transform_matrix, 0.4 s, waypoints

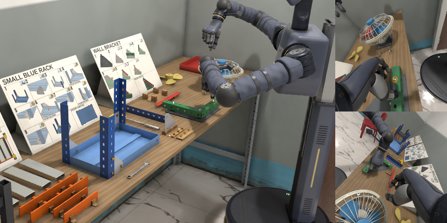R 411 -230 1053, 0 1 -100, 50 87 1, 7, tips 15 31 124, 15 63 125, 6 43 74, -10 40 66, -21 39 59. L 389 -25 863, -13 6 -99, 5 100 5, 19, tips 17 -23 106, 17 -70 107, 6 -44 74, -10 -40 66, -21 -39 60. Base. Camera 464 2002 1638, 6 -92 -39, -99 -9 5
right matrix: -0.867 0.499 -0.002 0.411 0.499 0.867 0.007 -0.230 0.005 0.005 -1.000 1.053; gripper: 0.007; thumb: 0.015 0.031 0.124; index: 0.015 0.063 0.125; middle: 0.006 0.043 0.074; ring: -0.010 0.040 0.066; little: -0.021 0.039 0.059
left matrix: -0.990 0.049 -0.131 0.389 0.041 0.997 0.057 -0.025 0.133 0.051 -0.990 0.863; gripper: 0.019; thumb: 0.017 -0.023 0.106; index: 0.017 -0.070 0.107; middle: 0.006 -0.044 0.074; ring: -0.010 -0.040 0.066; little: -0.021 -0.039 0.060
base: 0.000 0.000 0.000

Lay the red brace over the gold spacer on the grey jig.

right middle: 0.006 0.043 0.075; ring: -0.010 0.040 0.065
left matrix: -0.990 0.049 -0.131 0.389 0.041 0.997 0.057 -0.025 0.134 0.051 -0.990 0.863; gripper: 0.084; thumb: 0.017 0.008 0.124; index: 0.021 -0.104 0.125; middle: 0.005 -0.095 0.125; little: -0.021 -0.039 0.059
